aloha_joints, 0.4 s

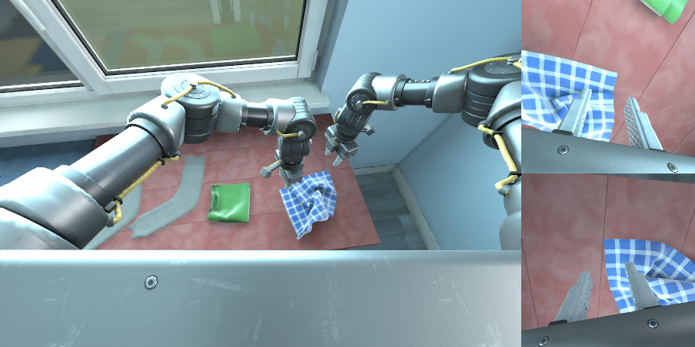R joints 82 28 -116 83 -60 -3 30, 541 -263 893, 0 0 -100, -91 -42 0, 42. L joints 75 -15 -109 67 -71 -7 102, 447 -86 891, -1 0 -100, 95 33 -1, 42. Torso joints 872. Base. Head 0 61. Camera 114 0 1550, 48 0 -88, 0 -100 0
[1.311, -0.269, -1.900, 1.164, -1.235, -0.124, 1.784, 0.38, 1.438, 0.494, -2.031, 1.447, -1.042, -0.053, 0.529, 0.38, 0.872, 0.000, 0.000, 0.000, 0.001, 1.071]

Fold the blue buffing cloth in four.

[1.134, -0.359, -2.031, 0.809, -1.082, -0.064, 1.572, 0.38, 1.277, 0.410, -2.106, 1.211, -0.905, -0.028, 0.426, 0.38, 0.872, 0.000, 0.000, 0.000, -0.001, 1.071]
